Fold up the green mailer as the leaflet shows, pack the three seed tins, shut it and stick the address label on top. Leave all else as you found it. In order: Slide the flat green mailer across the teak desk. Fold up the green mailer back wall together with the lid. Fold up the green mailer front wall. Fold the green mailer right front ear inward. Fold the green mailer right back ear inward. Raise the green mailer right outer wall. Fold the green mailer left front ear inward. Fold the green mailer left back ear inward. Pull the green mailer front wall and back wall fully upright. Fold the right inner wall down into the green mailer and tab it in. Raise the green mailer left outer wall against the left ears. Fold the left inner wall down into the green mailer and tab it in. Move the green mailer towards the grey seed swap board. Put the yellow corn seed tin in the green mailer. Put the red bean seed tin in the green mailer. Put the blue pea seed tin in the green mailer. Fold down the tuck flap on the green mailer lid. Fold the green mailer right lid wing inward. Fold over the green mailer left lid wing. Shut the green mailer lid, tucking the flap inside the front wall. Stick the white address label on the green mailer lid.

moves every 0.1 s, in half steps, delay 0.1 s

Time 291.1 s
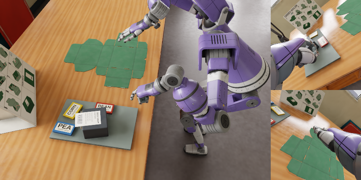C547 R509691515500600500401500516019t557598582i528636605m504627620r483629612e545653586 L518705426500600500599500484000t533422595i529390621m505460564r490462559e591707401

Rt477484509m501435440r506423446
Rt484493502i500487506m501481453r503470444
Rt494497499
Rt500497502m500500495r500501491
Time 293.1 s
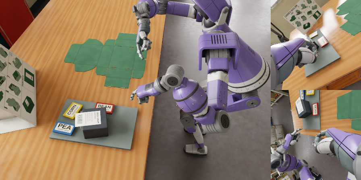C547 R524673487549493413459586470000t533578595i529610621m505540564r490538559e545680597 L518705425500600500599500484000t533422595i529390621m505460564r490462559e591707401

R389408569416542398500e529580532
R358434608413544393500e537580531
R335470643413546389500e542582529
R327520670417546386500e546578526
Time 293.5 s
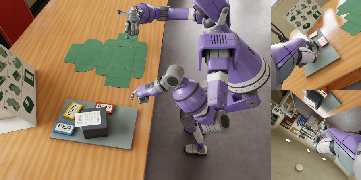C547 R490652511475421443507557418000t533578595i529610621m505540564r490538559e554701605 L518705426500600500599500484000t533422595i529390621m505460564r490462559e591707401

R332566690417546384500e550572526
R355584694415546390500e546558518
R389574675418542404500
R418562657419536414500
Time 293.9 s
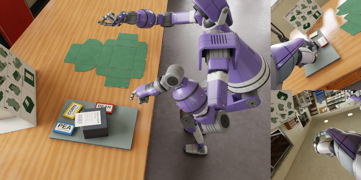C547 R459666550415447500501500400000t533578595i529610621m505540564r490538559e561711609 L518705426500600500599500484000t533422595i529390621m505460564r490462559e591707401

R443564637420532422500
R464576623420532426500
R484582604424528432500
R501586586427526436500
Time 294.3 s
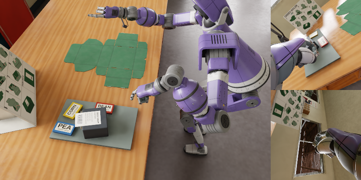C547 R448686583409521535459449424000t533578595i529610621m505540564r490538559e565715610 L518705426500600500599500484000t533422595i529390621m505460564r490462559e591707401

R513586569433524439500
R524580552437522445500
R531574540444520448500
R536564527450518454500
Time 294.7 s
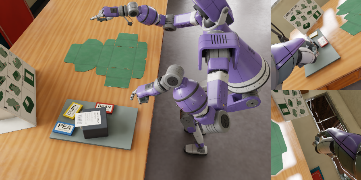C547 R453704594430566527429444456000t533578595i529610621m505540564r490538559e567717610 L518705426500600500599500484000t533422595i529390621m505460564r490462559e591707401

R538554519455516459500
R535546511461512465500
R533536507470510470500
R529528506476508474500
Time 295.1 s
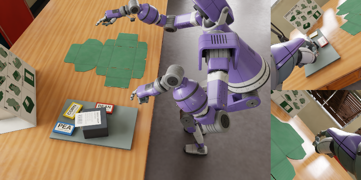C547 R462717597455589507412457481000t533578595i529610621m505540564r490538559e569719610 L518705426500600500599500484000t533422595i529390621m505460564r490462559e591707401

R522520502482506479500
R516514501487506487500
R510506501493504492500
R504502500498500496500
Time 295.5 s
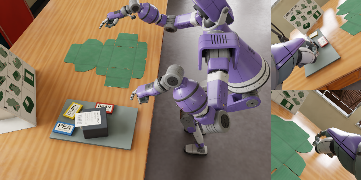C547 R467721597468595497406468491000t533578595i529610621m505540564r490538559e569719611 L518705426500600500599500484000t533422595i529390621m505460564r490462559e591707401

R500500500
hold
hold
R500506500 L473506536502504504500
R500512500 L445514571503510508500
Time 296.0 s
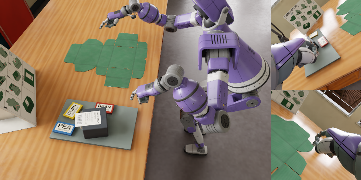C547 R467721597468595497406468490000t533578595i529610621m505540564r490538559e569719611 L517705426500600500599500484000t533422595i529390621m505460564r490462559e590706400

R498516500 L435516585503512510500
R500514500 L438514583503512510500
R500512500 L451512566503510508500
R500508500 L462510549504506506500
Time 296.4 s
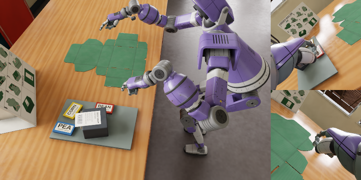C547 R467724597468595497406468490000t533578595i529610621m505540564r490538559e570721611 L504708444495600501597506475000t533422595i529391621m505460564r490462559e584693398

R500508500 L467508543505506508500
R500506500 L469506541503506508500e493376492
R500508500 L463508543502504506500e487318509
R500508500 L460508549504506506500e464342533
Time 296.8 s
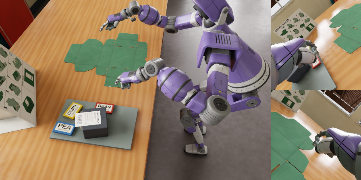C547 R467726597468595497406468490000t533578595i529610621m505540564r490538559e571721610 L497710452491600503595509471000t533422595i529391621m505460564r490462559e582675396

R500510500 L456510558505508508500
R500512500 L449512566505510508500e433440545
R500514500 L442516577505512510500e420462552
R500514500 L436516583505512510500
